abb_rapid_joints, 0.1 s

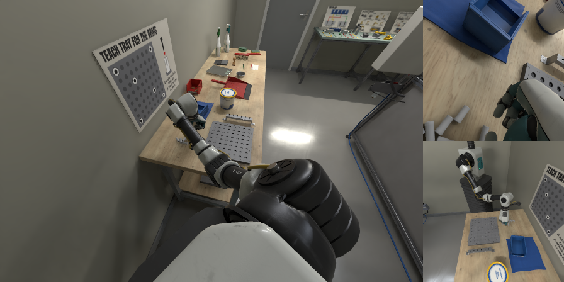R joints 32 11 81 -6 -105 62, 517 -350 963, -11 31 -94, 33 -88 -33, 11, tips 17 28 106, 17 65 107, 6 43 74, -10 40 66, -22 39 59. Torso joints 444. Base. Head -43 50. Camera 49 -56 1542, 47 -43 -77, -68 -74 0
MoveAbsJ [31.9,11.4,80.7,-6.5,-104.9,61.9], vmax, fine, tool0;
g_MoveTo 11.0;
Set_thumb [17.0,28.3,106.0];
Set_index [17.5,65.2,107.4];
Set_middle [6.3,43.4,74.3];
Set_ring [-9.6,39.9,66.3];
Set_little [-21.6,38.7,59.2];
Set_torso [444.2];
Set_base [0.0,0.0,0.0];
Set_head [-42.6,50.1];

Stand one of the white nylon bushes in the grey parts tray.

MoveAbsJ [32.1,8.2,78.1,-15.1,-107.0,77.7], vmax, fine, tool0;
g_MoveTo 10.6;
Set_thumb [17.0,28.1,106.1];
Set_index [16.9,65.1,107.3];
Set_middle [6.8,43.4,73.9];
Set_ring [-9.7,39.9,66.4];
Set_little [-21.4,38.6,59.2];
